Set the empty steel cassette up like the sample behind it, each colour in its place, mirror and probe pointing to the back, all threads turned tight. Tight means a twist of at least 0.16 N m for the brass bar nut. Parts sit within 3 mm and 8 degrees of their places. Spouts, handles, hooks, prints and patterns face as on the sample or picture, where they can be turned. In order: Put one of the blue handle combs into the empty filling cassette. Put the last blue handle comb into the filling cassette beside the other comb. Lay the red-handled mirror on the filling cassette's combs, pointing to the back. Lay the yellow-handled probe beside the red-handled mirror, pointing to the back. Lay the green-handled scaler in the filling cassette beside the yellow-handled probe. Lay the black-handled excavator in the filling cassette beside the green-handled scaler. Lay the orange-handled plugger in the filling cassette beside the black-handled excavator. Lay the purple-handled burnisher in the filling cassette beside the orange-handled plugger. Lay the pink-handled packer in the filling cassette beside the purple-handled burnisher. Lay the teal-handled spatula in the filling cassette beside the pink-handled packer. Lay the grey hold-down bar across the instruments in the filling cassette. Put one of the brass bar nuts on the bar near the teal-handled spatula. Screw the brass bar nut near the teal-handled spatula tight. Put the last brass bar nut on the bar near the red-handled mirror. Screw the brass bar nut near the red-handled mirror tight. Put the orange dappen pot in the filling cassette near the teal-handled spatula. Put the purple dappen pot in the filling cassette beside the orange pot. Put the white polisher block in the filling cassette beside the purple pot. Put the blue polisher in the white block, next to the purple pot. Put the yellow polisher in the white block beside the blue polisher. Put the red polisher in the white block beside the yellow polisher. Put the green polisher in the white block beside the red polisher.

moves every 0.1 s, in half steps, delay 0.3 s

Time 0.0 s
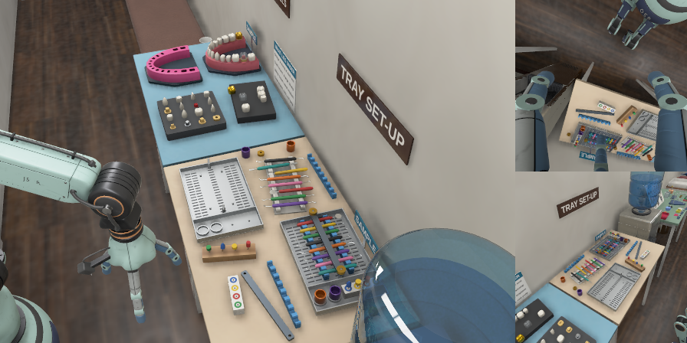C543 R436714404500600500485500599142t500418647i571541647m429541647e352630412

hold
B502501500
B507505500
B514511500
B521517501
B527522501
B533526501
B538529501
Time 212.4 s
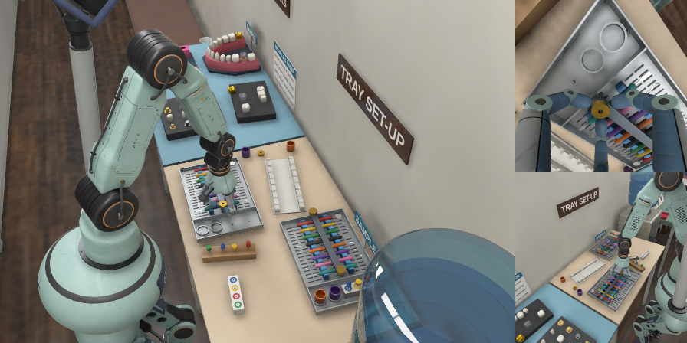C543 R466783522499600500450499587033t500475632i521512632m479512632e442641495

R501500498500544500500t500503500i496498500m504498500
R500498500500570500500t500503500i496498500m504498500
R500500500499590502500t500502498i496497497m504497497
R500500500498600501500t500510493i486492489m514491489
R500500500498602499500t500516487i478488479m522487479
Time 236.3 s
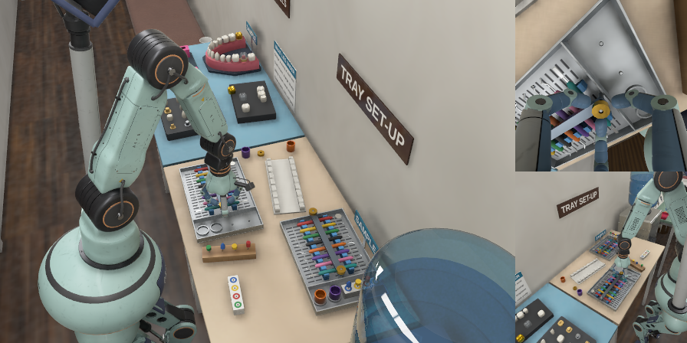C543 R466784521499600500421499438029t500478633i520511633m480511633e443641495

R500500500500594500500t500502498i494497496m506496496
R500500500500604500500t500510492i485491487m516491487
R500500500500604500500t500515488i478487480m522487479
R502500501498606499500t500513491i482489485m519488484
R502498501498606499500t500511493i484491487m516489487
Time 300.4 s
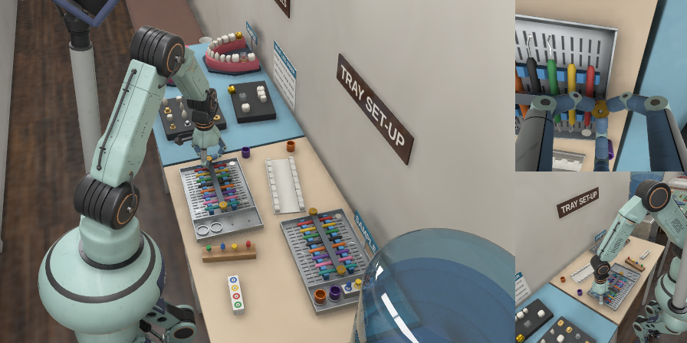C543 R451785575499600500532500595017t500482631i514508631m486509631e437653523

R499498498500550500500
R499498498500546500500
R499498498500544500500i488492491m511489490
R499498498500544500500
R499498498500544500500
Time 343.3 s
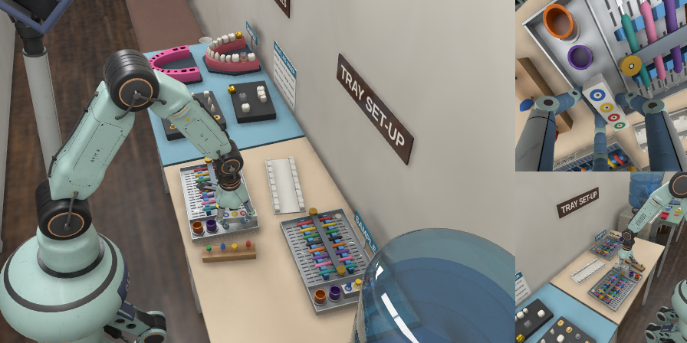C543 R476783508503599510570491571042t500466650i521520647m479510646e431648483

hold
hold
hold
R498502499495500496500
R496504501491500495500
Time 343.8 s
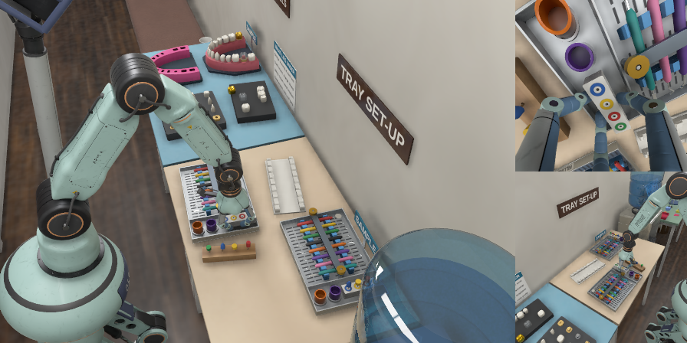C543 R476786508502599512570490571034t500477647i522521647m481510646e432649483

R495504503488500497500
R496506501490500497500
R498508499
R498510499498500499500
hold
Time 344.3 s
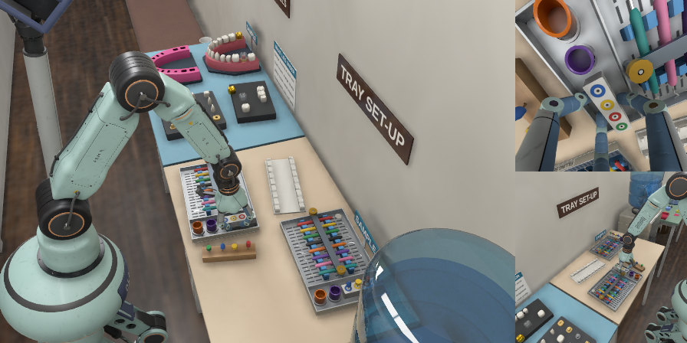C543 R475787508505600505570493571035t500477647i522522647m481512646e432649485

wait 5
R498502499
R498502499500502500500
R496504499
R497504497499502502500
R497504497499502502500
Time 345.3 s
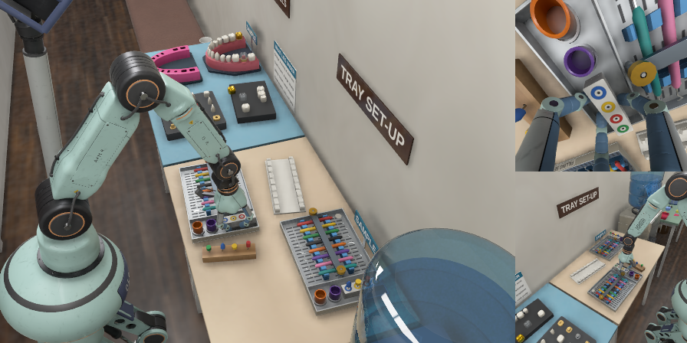C543 R475787508506600504570493571035t500477647i522523647m481512646e432649486

hold
R496506499
hold
hold
R498506499
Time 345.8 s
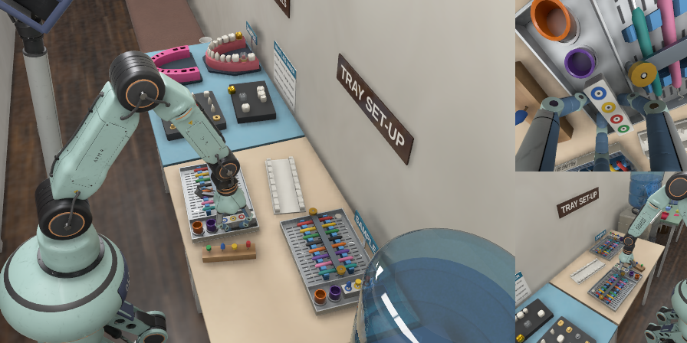C543 R474787508506600504571493570035t500477647i522523647m481513646e432649486

R498508499
hold
hold
Rt500502499i496498499m501496502
Rt500504498m502494502
Rt500505498i496499499m503493501
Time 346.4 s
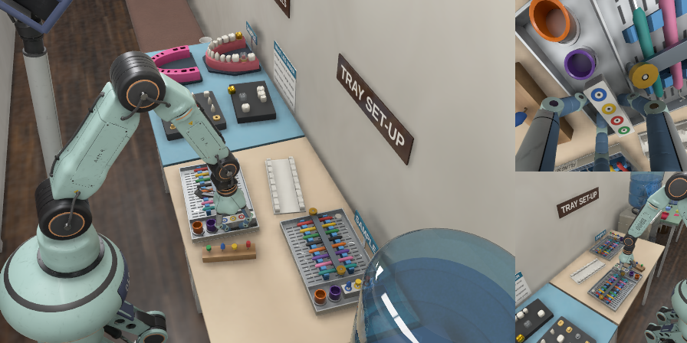C543 R474788508506600504571493570035t500478647i521524647m482512646e432649486

Ri496499499
Ri496499499m503500499
R500502500500502500500t500502500i496499499m502505498
hold
hold
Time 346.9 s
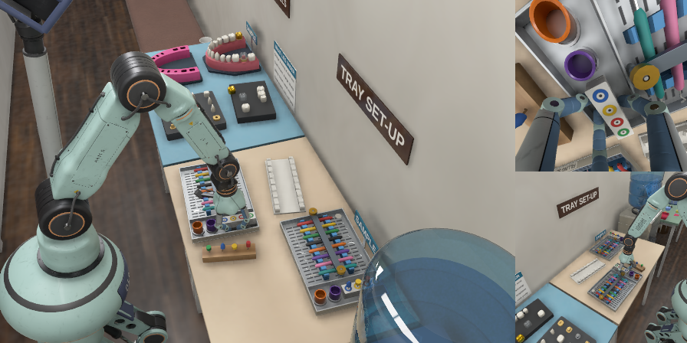C543 R474788508506600504571493570030t500481646i519526646m483506647e432649486

Rt500488500i504502500m491505500
Rt500488499i507504500m492504499
Rt500489498i509505500m492504499
Rt500487499i505503500m493504500
Rt500492501m493503502
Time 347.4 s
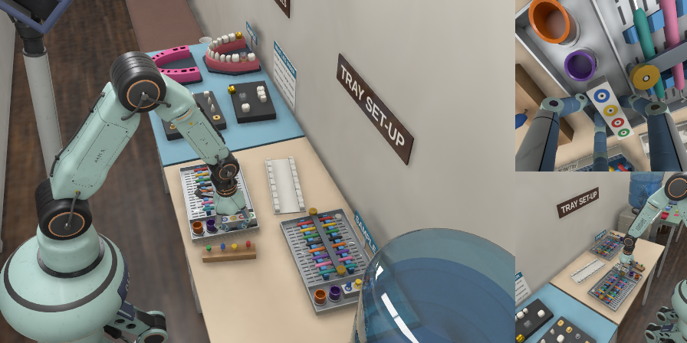C543 R474788508506600504571493570041t500474645i522528646m478511646e432649486

Rt500495502i504502501m492503503
Rt500501504i505502502m494501503
Rt500507504i504502503m495499503
Rt500508504m496497502
Rt500511502m498494501
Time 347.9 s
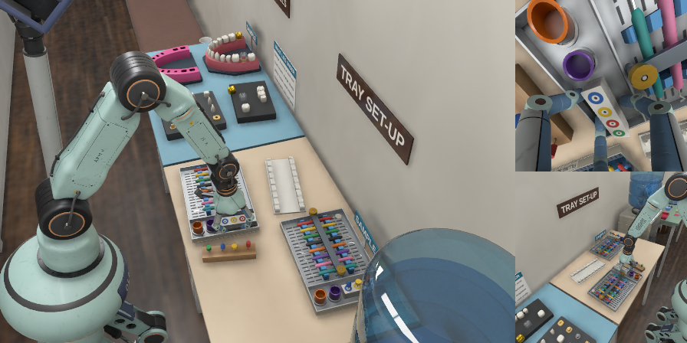C543 R474788508506600504572493569051t500468646i522528645m472515647e432649486

hold
hold
R510504503499504504500
R517498505496508507500
R521494506496508507500t500492497i497500497m498501497
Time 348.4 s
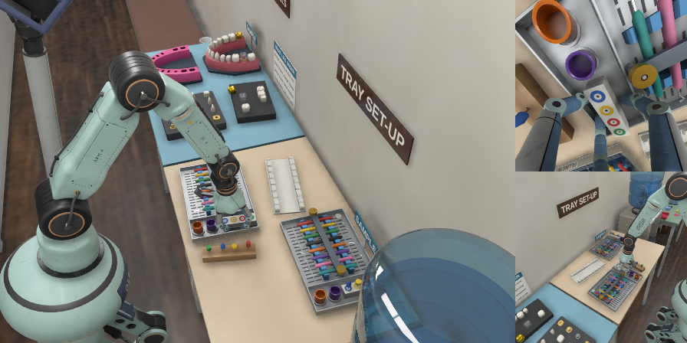C543 R474787508506600504571493570043t500479649i524529648m473514649e432649486

R519492505498508508500i498501497m494505498
Ri497500497m495506498
Ri502496500m499503499
R499500502t500499500i503495501m502500500
Ri504495502m503499501
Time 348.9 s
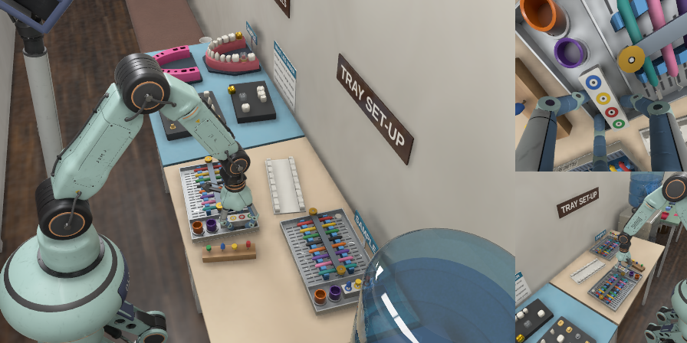C543 R478786509500600501576500566048t500472646i522529645m471515646e434651487

Rt500499500i504495501
Ri504495501
R500498500t500499500i503495500m501500500
R500494500
R498494499i501498500
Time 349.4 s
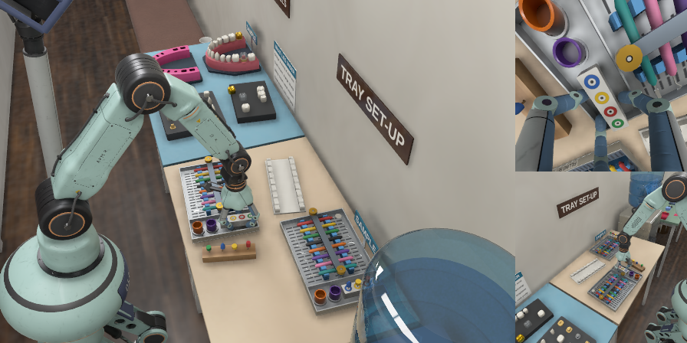C543 R478786509500600501576500566047t500471646i527521646m473515647e434651487

hold
R500500500
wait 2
Rt500503500i497498500m504498500
Rt500509500i494496500m508495500
Rm508496500
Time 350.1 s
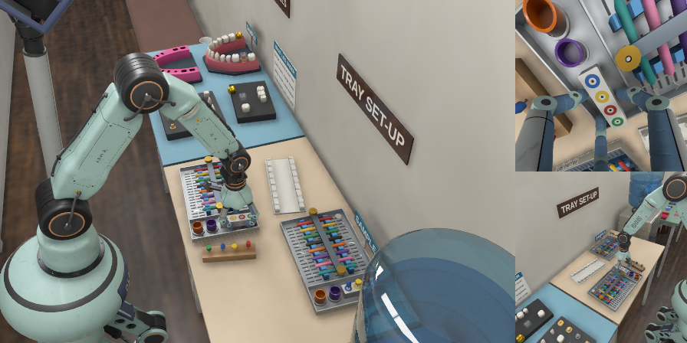C543 R478785509500600501576500566047t500470646i529517647m473515647e434651486

hold
Rt500504500i495497499m506497499
Rt500504500i492495499m508497499
Rt500505500i490494498m509497498
Rt500506499i488493497m509497497
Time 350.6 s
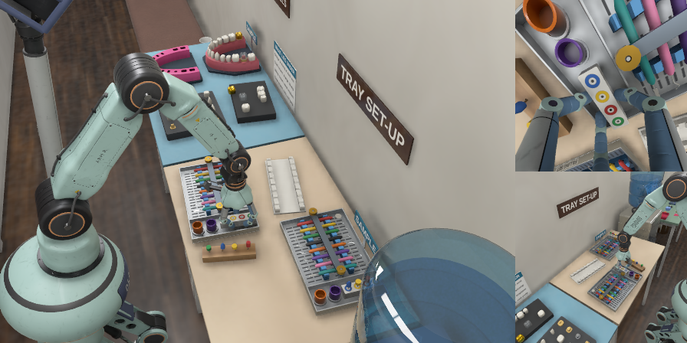C543 R478785509500600501576500566033t500478647i526515647m480511647e434651486

Rt500506498i486492495m509497496
Rt500505497i485491494m509498495
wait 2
R501496498500496500500
R499492498500494500500
R499494498500494500500
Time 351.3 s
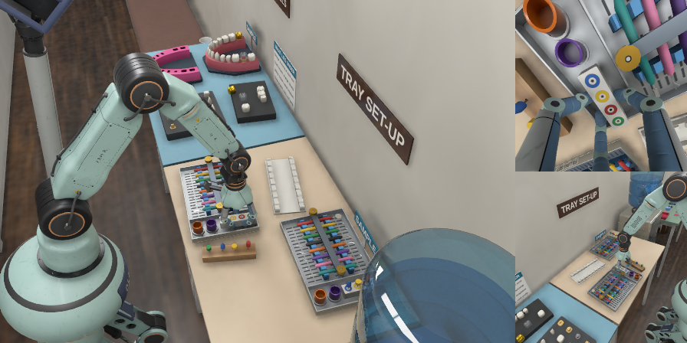C543 R478785509500600501576500566031t500479647i525514648m482510646e434651486

R499496498500494500500
R500498500500494500500
hold
R500500500
hold
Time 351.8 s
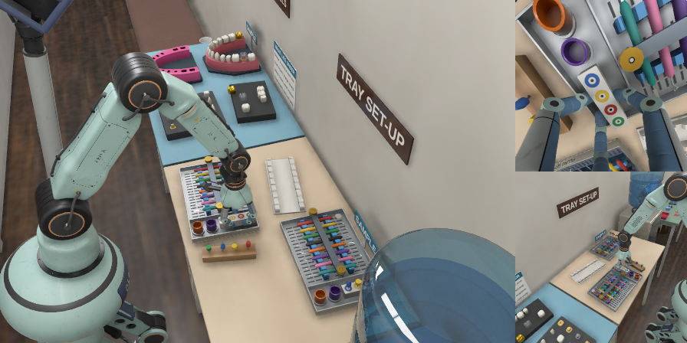C543 R477784508499600501572500569031t500479647i525514648m482510646e433650486

hold
R500500500502500501500
R500504500505502504500
R500508500507502506500
R500510500
R500510500
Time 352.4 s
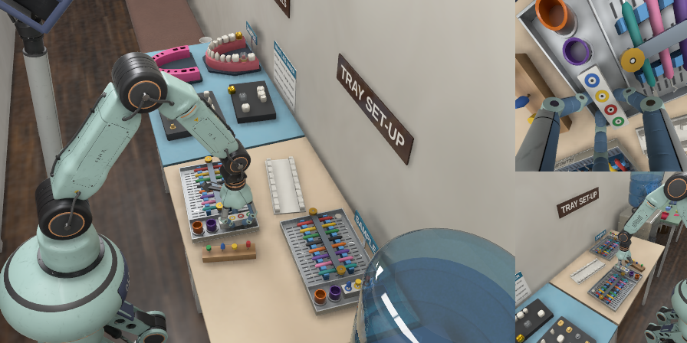C543 R477784509498600503572499570031t500479647i525514648m482510646e433650486

R500508500502500501500
hold
hold
hold
hold
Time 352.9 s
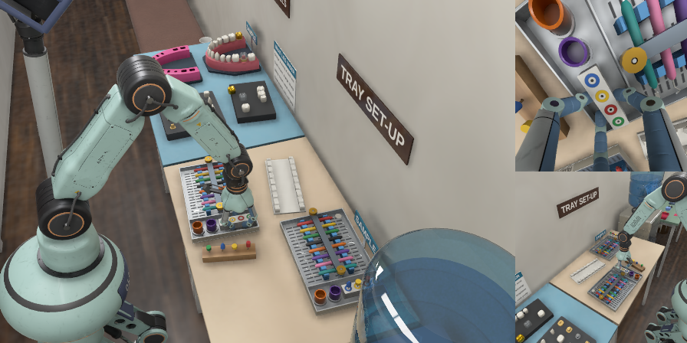C543 R477787509496600505572499569031t500479647i525514648m482510646e435652485

Rt500500499i499500499m500501500
Rt500500499i499500500m500500501
Rt500499500i501501500m499501500
Rt500497501i502501500m498502500
Rt500492500i505502499m494504499
Rt500489500i507504499m491506500
Rt500492500i503502499
Ri498500500
R500496500
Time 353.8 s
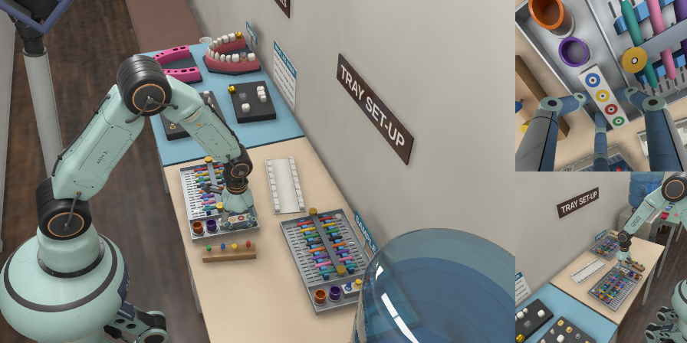C543 R477787509496600505572499569042t500473647i529516647m478512646e435652485

R501484498i497499500
R501472498
R501470498
R500476500
R500488500
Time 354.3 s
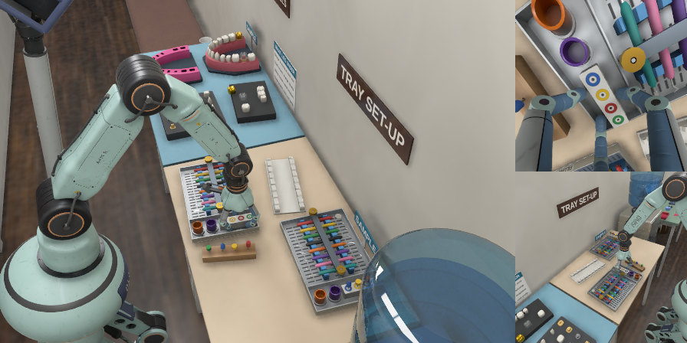C543 R478784508496600505572499569050t500467647i529517647m471516646e433650484

hold
hold
R501490504500492500500
R500482508501484498500
R499482512501474498500
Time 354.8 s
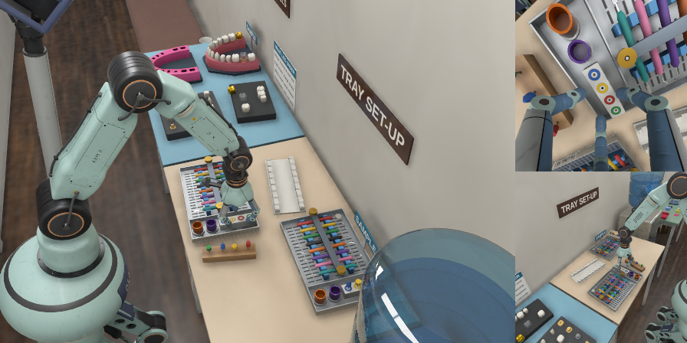C543 R478780508496600505572499569050t500467647i529517647m471516646e431648484

R498486516501466498500
R499490518503464497500
R499492518503464497500
R497494518503464497500
R496494520502464499500
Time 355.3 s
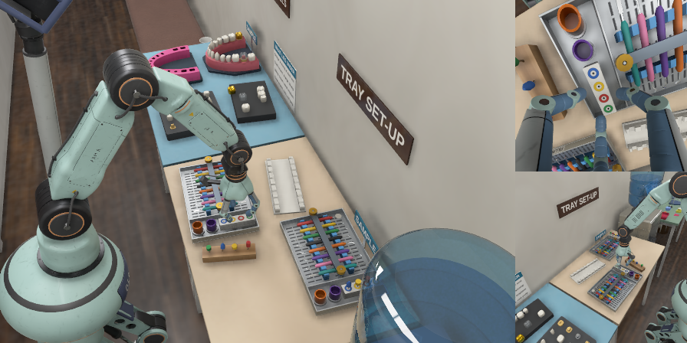C543 R477776511497600505555497583050t500467647i529517647m471516646e429646484

R496496520502464499500
R499496518503464497500
R499498518505464497500
R496498520504464499500
R497498518502464499500
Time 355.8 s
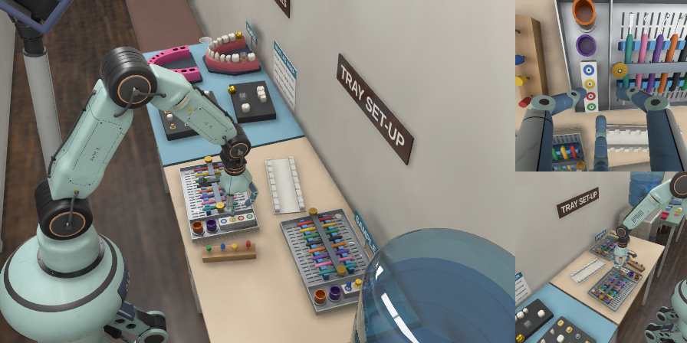C543 R476775517497600507524494597050t500467647i529517647m471516646e428646486

R497498518502464499500
R497498518504464499500
R498500520504464499500
R498500520504464501500
R497500518504466501500
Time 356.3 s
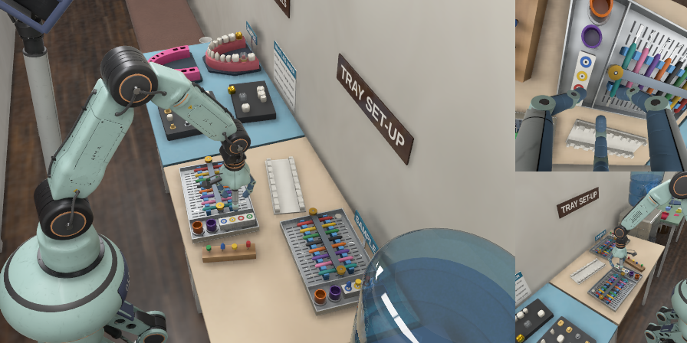C543 R476774522496599509490491599050t500467647i529517647m471516646e428647487

R497500518504466501500
R497500518504464501500
R499502518504464499500
R498502520504464499500
R496500520504464501500
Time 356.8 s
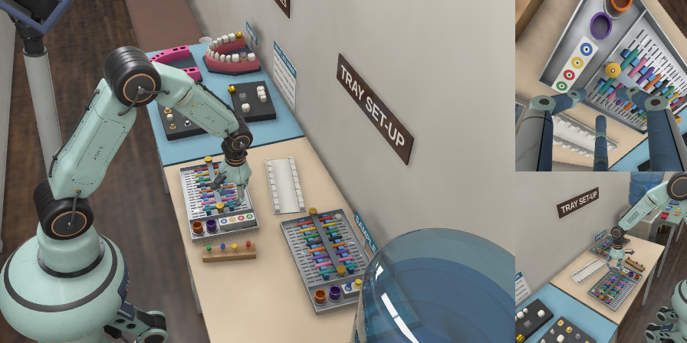C543 R475774527492599511458487590050t500467647i529517647m471516646e429648489

R497500518503466503500
R499502518502466501500
R498502520502464501500
R498502520503464503500
R499504518503464503500
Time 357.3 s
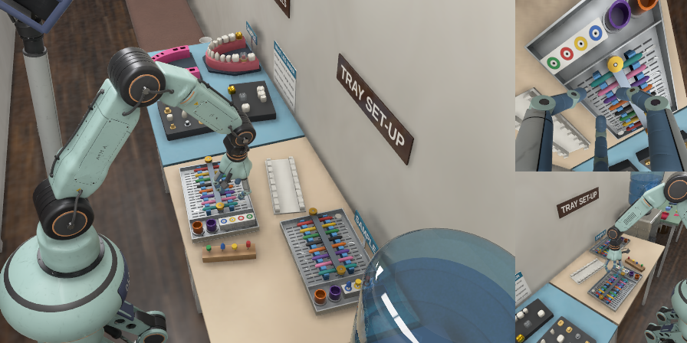C543 R474774532487599511431483570050t500467647i529517647m471516646e431651492

R499504518503464503500
R496504520503466503500
R496502520503464503500
R496504520501464502500
R499504518501464502500
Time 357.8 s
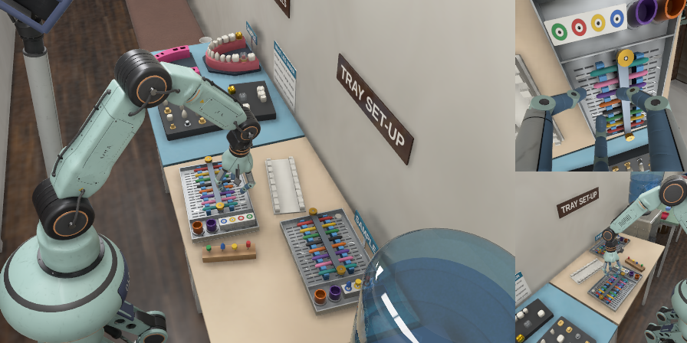C543 R474775537482598508411480542050t500467647i529517647m471516646e434654496

R499504518501466502500
R498506520501466502500
R498508520501464502500
R498508520501464504500
R496510520501466504500
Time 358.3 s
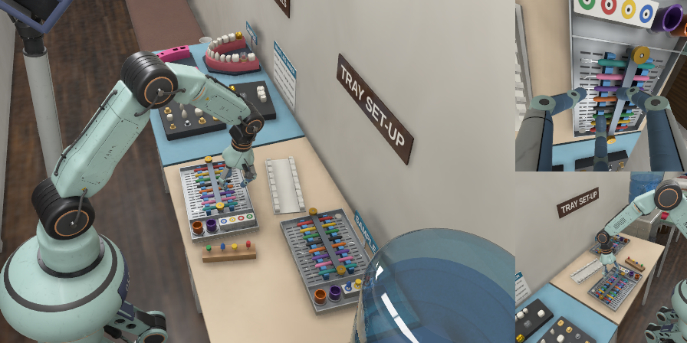C543 R473776542477597503403477510050t500467647i529517647m471516646e436658501

R498512514501474502500
R499512510501482502500
hold
R499502502500498500500
hold
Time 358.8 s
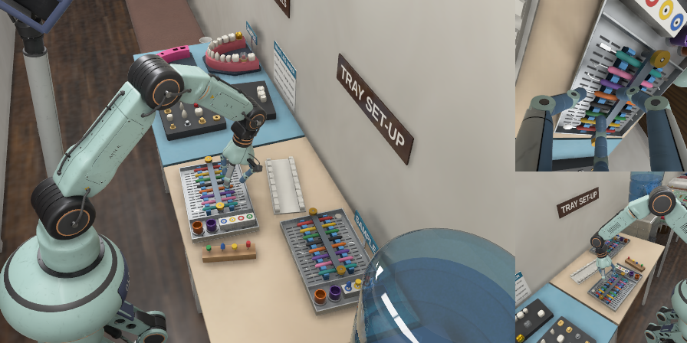C543 R472779547474597496405474481050t500467647i529517647m471516646e438663506

hold
hold
Rt500512501i507504499m493505500
hold
Rt500513500i506503500
Rt500511499
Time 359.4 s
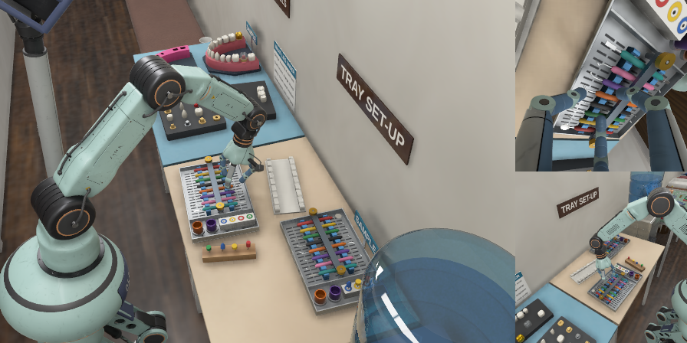C543 R472779547474596496406474479050t500469647i530517647m470517647e438663506

Rm499500500
hold
hold
hold
hold
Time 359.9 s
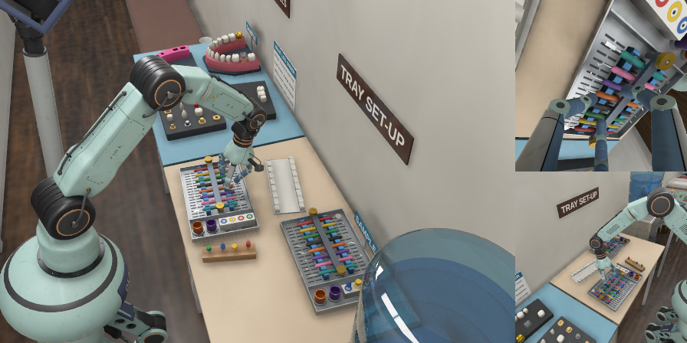C543 R472779547474596496406474479048t500486647i536521647m464521647e438663506

R496506499498498499500
R494514500495498496500
R496518501
R496518499
R492512498
R488504497
R490500497
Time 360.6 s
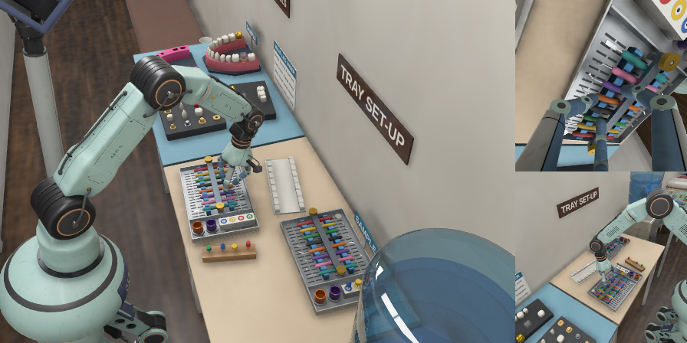C543 R471783547476597493406475479048t500486647i536521647m464521647e438664507

Rt500500499
R502494501
R504486501
R502484501
R500486500t500500501
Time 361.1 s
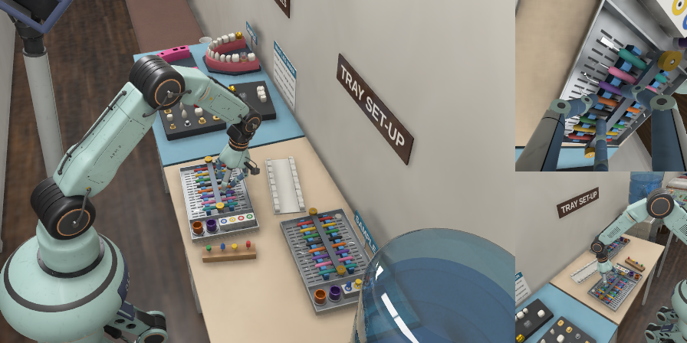C543 R469783547476597493406475479048t500487646i536521647m464521647e437664507

R500490500
hold
hold
hold
R508496488
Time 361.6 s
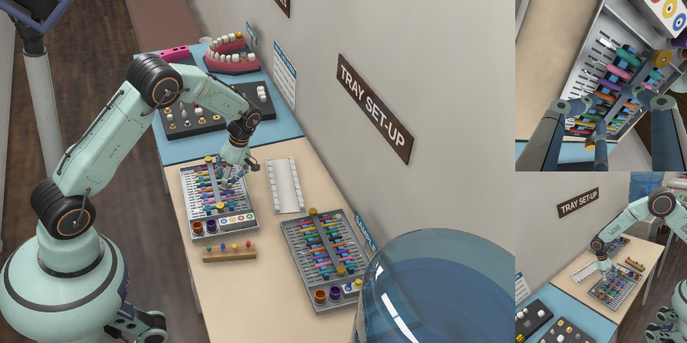C543 R470780547476597493406475479048t500487647i536521647m464521647e436662506

R514494473499500502500
R515500471
R510506478
R505504489
R501502496
hold
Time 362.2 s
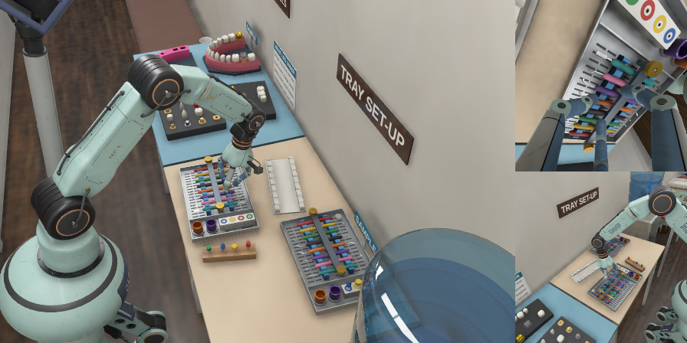C543 R472779542475597493406474479048t500487647i536521647m464520647e438662504

R500500500
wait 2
R500506500
R501514498
R499516498
R496516499
R492510500
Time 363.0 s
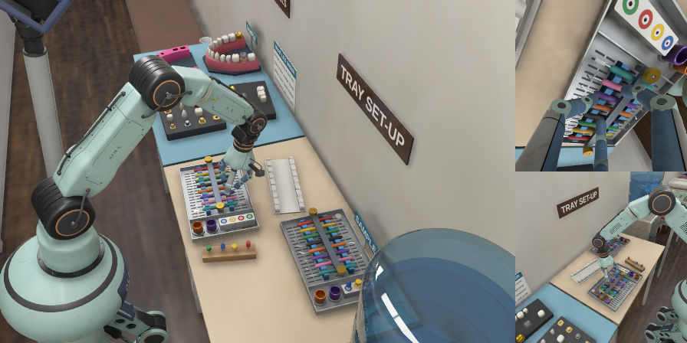C543 R473781541475597493406474479048t500487647i536521647m464520647e438663504

R490504499
R492500498
Rt500499500
R502494501t500499499
R504488501t500498499
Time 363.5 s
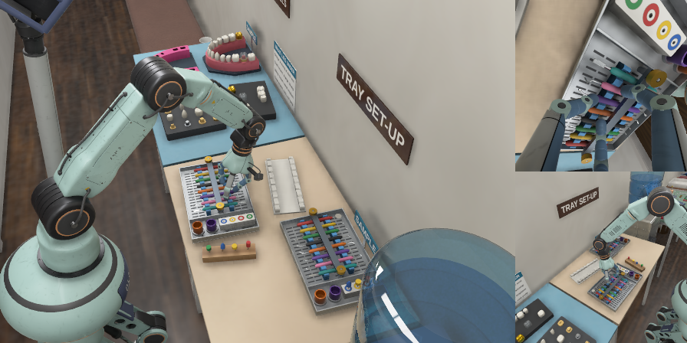C543 R471783541475597493406474479048t500487647i536521647m464520647e438663504

R502484501t500499500
R500484500t500500501
R500490500
Rt500501500
hold
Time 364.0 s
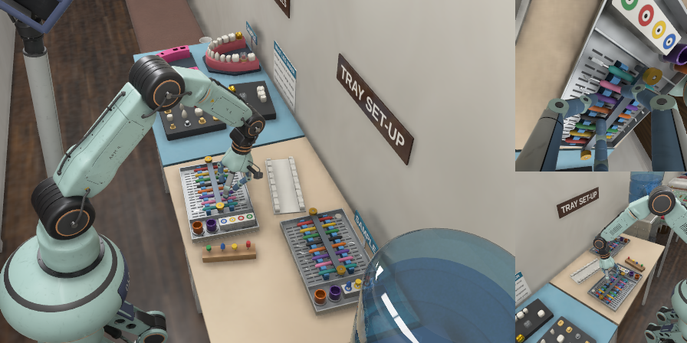C543 R471781541475597493406474479049t500485646i536521647m464520647e437661504

hold
R506494485
R514492473
R515498471
R511506476
hold
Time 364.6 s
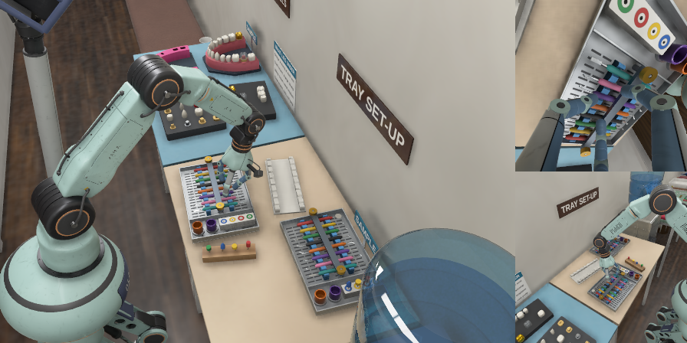C543 R472779539475597493406474479048t500486647i536521647m464520647e437660502

R501502496
R498500499501500498500
R500500500
R500500500
hold
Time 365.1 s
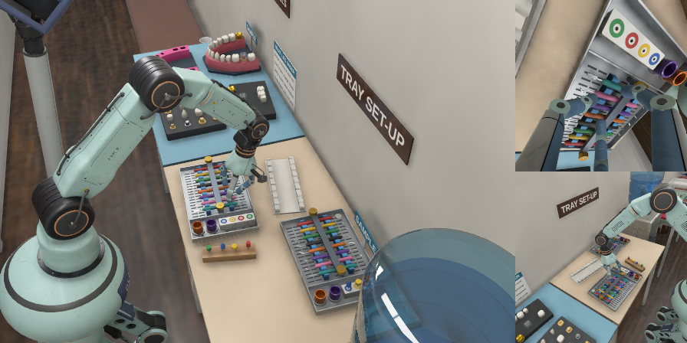C543 R474780535475597493406474479048t500486647i536521647m464520647e438660500

hold
R504504501
R506510500501502502500
R502516499
R498516499
R492510498
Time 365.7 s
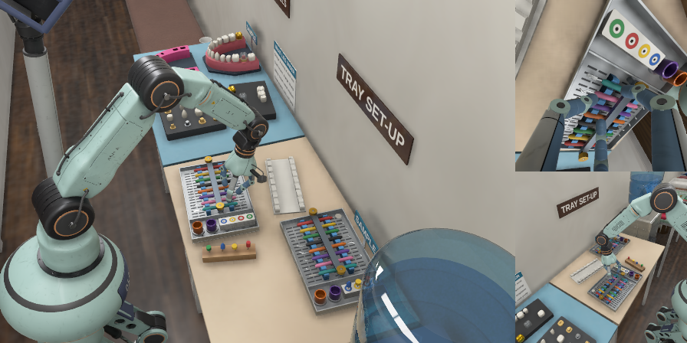C543 R475780535475597494406475479048t500486647i536521647m464520647e439661501

R488504497
R492500498
R498498499
R502492501
R504486501
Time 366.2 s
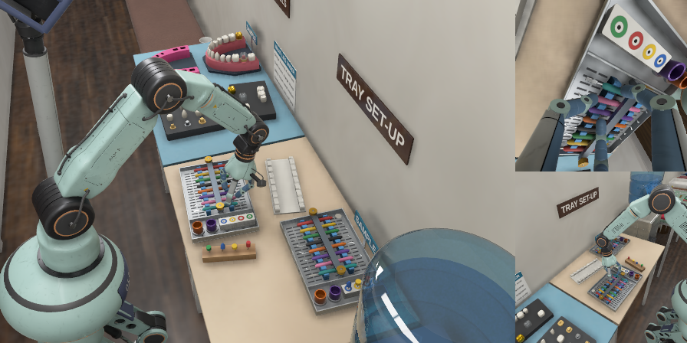C543 R473783534474597494406474479048t500486647i536521647m464520647e439661501

R502484501
R500486500
R500492500
hold
hold
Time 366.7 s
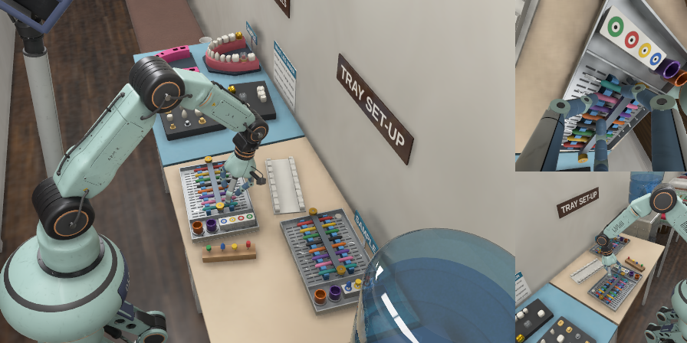C543 R474780534474597494406474479048t500486647i536521647m464520647e438660500

R504492495
R508486488
R511490476
R513498468499500498500
R509508476
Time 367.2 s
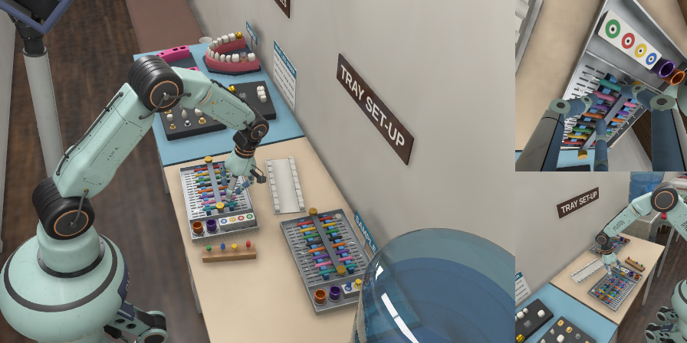C543 R474778533474596494406474479048t500486647i536521647m464520647e438659499

R503512490
R501510498
hold
hold
hold
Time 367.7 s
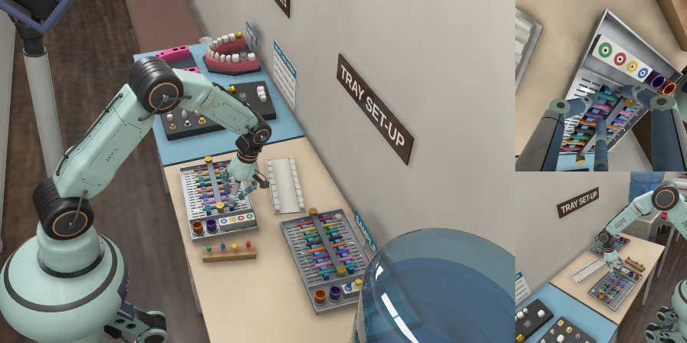C543 R476779528475597494405475479048t500486647i536521647m464520647e439659497

hold
R501506502501500502500
R501514502
R500518500
R498518499
R492512498
R488504497
